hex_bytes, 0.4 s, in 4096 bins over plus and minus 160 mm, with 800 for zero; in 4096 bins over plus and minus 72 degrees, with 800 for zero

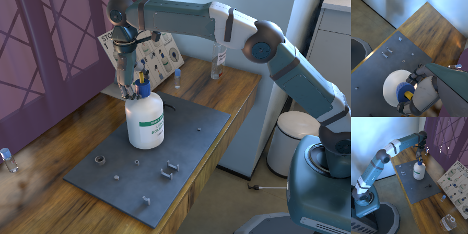R -103 488 763, 35 80 49, -46 60 -65, 52, tips 13 14 124, 24 80 126, 6 81 125. Base. Camera 721, 0 63 78, 100 0 0

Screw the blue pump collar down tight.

7E37F3815802B39C3F9CE81F809800800800800800800800800800800
